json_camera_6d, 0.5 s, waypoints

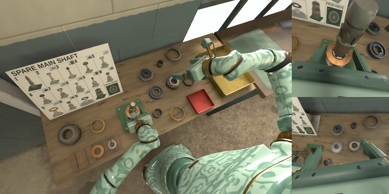R 167 -125 602, -47 -14 87, 74 -60 31, 110. L -66 75 707, -38 -44 81, 91 -35 23, 73. Base. Camera 783, 10 -36 -93
{"right": {"position": [0.167, -0.125, 0.602], "rotation": [-0.475, -0.791, -0.384, 0.743, -0.595, 0.306], "gripper": 0.110}, "left": {"position": [-0.066, 0.075, 0.707], "rotation": [-0.188, -0.825, -0.533, 0.907, -0.355, 0.229], "gripper": 0.073}, "base": [0.000, 0.000, 0.000]}

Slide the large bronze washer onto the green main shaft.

{"right": {"position": [0.167, -0.125, 0.601], "rotation": [-0.475, -0.791, -0.385, 0.743, -0.595, 0.306], "gripper": 0.110}, "left": {"position": [-0.068, 0.080, 0.720], "rotation": [-0.188, -0.825, -0.533, 0.906, -0.355, 0.229], "gripper": 0.063}, "base": [0.000, 0.000, 0.000]}
